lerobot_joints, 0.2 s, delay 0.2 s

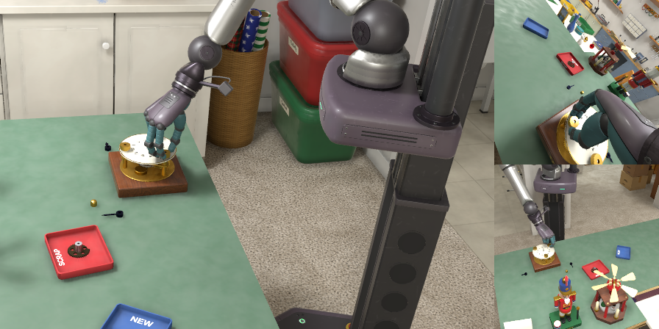R joints 48 67 41 112 141 -2 138, 480 21 98, 0 0 -100, 63 78 0, 20, tips 13 29 124, 24 63 125, 8 66 126, -10 43 56, -22 42 51. Torso joints 848. Base. Camera 259 1417 977, 2 -84 -54, -99 -9 11
{"j1.pos": 47.8, "j2.pos": 66.8, "j3.pos": 41.5, "j4.pos": 112.0, "j5.pos": 140.8, "j6.pos": -1.8, "j7.pos": 137.5, "grip.pos": 21, "thumb_x.pos": 12.5, "thumb_y.pos": 29.3, "thumb_z.pos": 123.7, "index_x.pos": 23.9, "index_y.pos": 62.5, "index_z.pos": 125.3, "middle_x.pos": 7.8, "middle_y.pos": 66.5, "middle_z.pos": 126.0, "ring_x.pos": -10.1, "ring_y.pos": 43.2, "ring_z.pos": 55.7, "little_x.pos": -21.8, "little_y.pos": 41.7, "little_z.pos": 51.1, "t1.pos": 847.6, "forward.pos": 0.0, "left.pos": 0.0, "turn_left.pos": 0.0}

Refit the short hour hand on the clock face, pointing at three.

{"j1.pos": 47.9, "j2.pos": 66.7, "j3.pos": 41.7, "j4.pos": 112.0, "j5.pos": 140.8, "j6.pos": -2.1, "j7.pos": 137.4, "grip.pos": 32, "thumb_x.pos": 14.0, "thumb_y.pos": 24.1, "thumb_z.pos": 124.3, "index_x.pos": 23.4, "index_y.pos": 69.9, "index_z.pos": 124.9, "middle_x.pos": 6.6, "middle_y.pos": 69.5, "middle_z.pos": 125.6, "ring_x.pos": -10.0, "ring_y.pos": 41.0, "ring_z.pos": 63.5, "little_x.pos": -21.3, "little_y.pos": 40.1, "little_z.pos": 56.8, "t1.pos": 847.5, "forward.pos": 0.0, "left.pos": 0.0, "turn_left.pos": 0.0}
